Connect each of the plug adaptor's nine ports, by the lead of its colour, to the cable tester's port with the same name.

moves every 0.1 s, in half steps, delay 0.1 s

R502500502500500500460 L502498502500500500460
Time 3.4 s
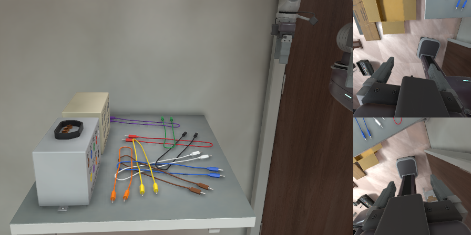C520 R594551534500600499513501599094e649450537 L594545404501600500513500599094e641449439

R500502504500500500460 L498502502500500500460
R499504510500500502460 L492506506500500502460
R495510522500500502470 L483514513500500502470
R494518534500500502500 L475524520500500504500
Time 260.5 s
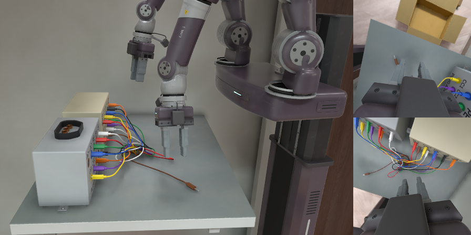C520 R469571529489599490434500575025e519460540 L506605445511596474408500462042e529486458

R517508605510462491500 L539556547496442499500
R516516596511464493500 L531568551499454497500
R514524577508470494500 L518568540501474498500
R511530556508478496500 L510562527
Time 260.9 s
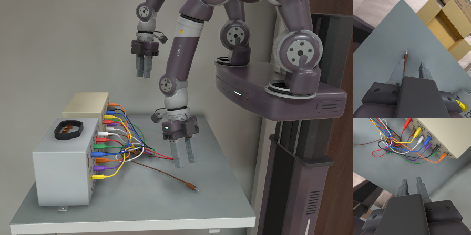C520 R471573547496600493418501557025e517461547 L512617454521595476425500434042e524495463

R507528534505486497500 L504548514
R506522515504492499500 L503532505501500503500
R505510504 L502516501
hold
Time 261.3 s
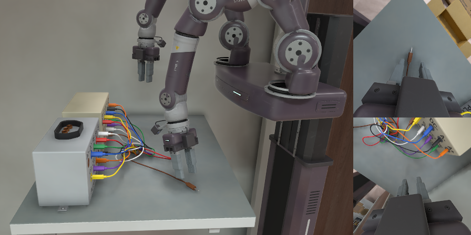C520 R472579554498600496413500549025e513464550 L512626457521595477426500433042e521505466

R503498499
hold
hold
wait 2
R503498497 L502500494
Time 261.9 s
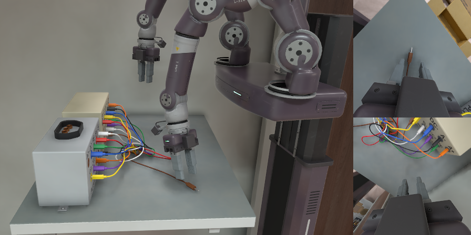C520 R472579554498600496413500549025e513464550 L512626457520595477426500433042e521504466

hold
hold
hold
L504498499500500500483
L507500498500502500500
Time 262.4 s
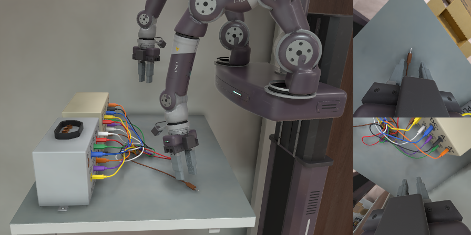C520 R472579553498600496413500549025e513464550 L512626456520595477426500433042e521505466

L511504498
L516510497500502500500
L516518497
R501498498 L511524498500502500500
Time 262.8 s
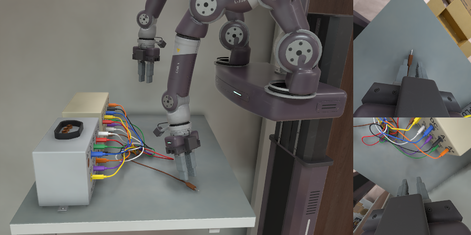C520 R472579554498600496413500549025e513464550 L515628456520595477425500434025e521506466

L505524497
L503520499
L503514499
L503510499
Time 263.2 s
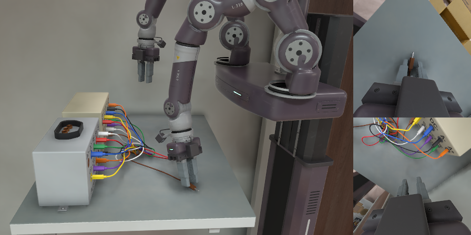C520 R472579553498600496413500549025e513464550 L515633456520595477425500434025e520511466

L503508499
L503506499
hold
L500504500500500500475
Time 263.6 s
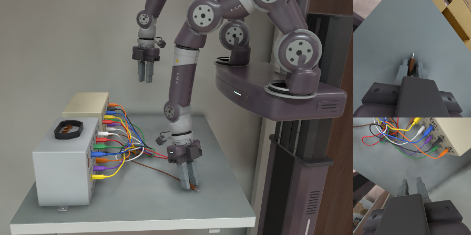C520 R472579553498600496413500549025e513464550 L516634456520595477425500434025e519511466

hold
hold
L501504498
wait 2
R503498499 L501490498
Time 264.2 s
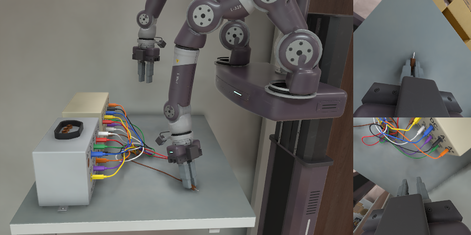C520 R472579553498600496413500549025e513464550 L516634456521595477425500434012e519512466

L501474498
L499456497502500501500
L494444498506502502500
L483432494509510505500
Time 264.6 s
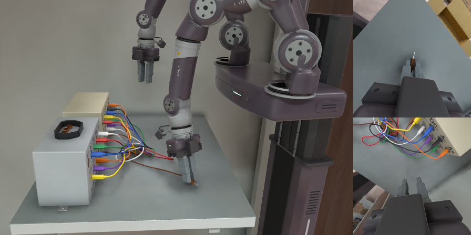C520 R472579553498600496413500549025e513464550 L514626456519596478424500435012e522504465

L469424492512522508500
L458430488516540510500
L452442486518556510500
L454456487516564508500
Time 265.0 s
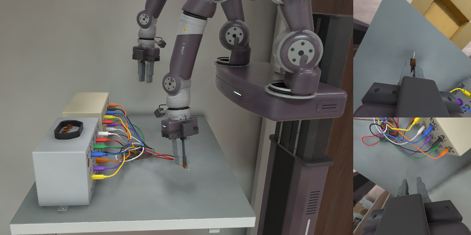C520 R472579553498600496413500550025e513464550 L506612454507599486409501458012e526490459

L460466487513566504500
L468472487512566502500
L472476488512566502500
L474480489510568501500
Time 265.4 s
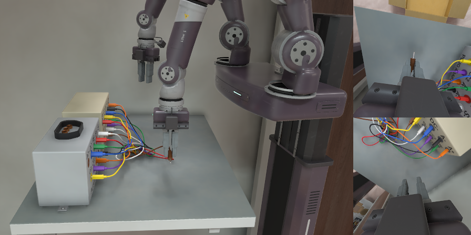C520 R472579553498600496413500549025e513464550 L498606451500600494400501506012e525484454

L473484487506568500500
L469486485503568499500
L465488486503568499500
L465490486500568500500
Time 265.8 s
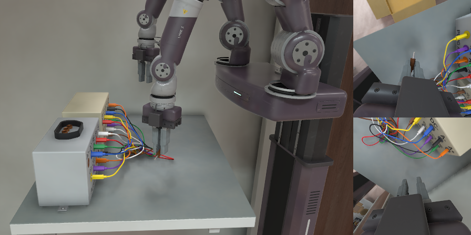C520 R472579553498600496413500550025e513464550 L492603449499600498412500548012e524483452

L463490485497568501500
L459492484496568505500
L458494481496568507500
L450498479494566513500
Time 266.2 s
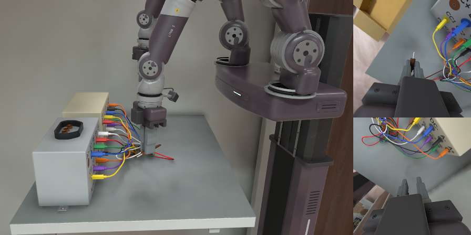C520 R472579553498600496413500549025e513464550 L483602445497600498447500585012e521484450

L444502479492562516500
L432506477492550523500
L424510476495536528500
L431514479497520527500
